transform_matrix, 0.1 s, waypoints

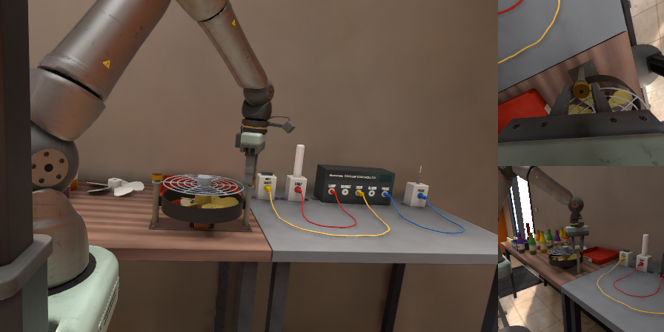R 405 -374 935, 0 0 -100, -94 34 0, 35. Base. Camera -460 -207 1130, 97 -18 -18, -17 -98 9
matrix: -0.344 -0.939 0.005 0.405 -0.939 0.344 0.000 -0.374 -0.002 -0.005 -1.000 0.935; gripper: 0.035
base: 0.000 0.000 0.000

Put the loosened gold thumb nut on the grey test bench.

matrix: -0.856 -0.517 0.003 0.404 -0.516 0.856 0.003 -0.373 -0.004 0.000 -1.000 0.935
base: 0.000 0.001 0.000
